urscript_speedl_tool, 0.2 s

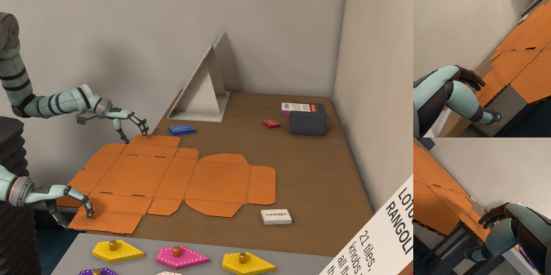R -274 554 869, 57 82 -3, 82 -57 -5, 52, tips 12 7 105, 18 71 105, 4 71 105. L -213 545 1326, 48 87 -10, -85 49 18, 54, tips 13 -6 105, 18 -73 105, 4 -73 105. Base. Camera 556, 1 38 92, 100 -2 0

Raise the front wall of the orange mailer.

speedl(in_tool([0.005, 0.032, 0.034, -0.04, 0.01, -0.01]), a=5) # right
rq_move(126) # right
set_thumb([0.000, 0.030, 0.000]) # right
set_index([0.000, -0.015, 0.000]) # right
set_middle([0.000, -0.014, 0.000]) # right
speedl(in_tool([0.003, -0.006, 0.041, 0.45, 0.03, 0.06]), a=5) # left
rq_move(101) # left
set_thumb([0.000, -0.010, -0.005]) # left
set_index([0.000, 0.019, 0.000]) # left
set_middle([0.000, 0.019, 0.000]) # left
set_base([0.000, 0.000, 0.00])
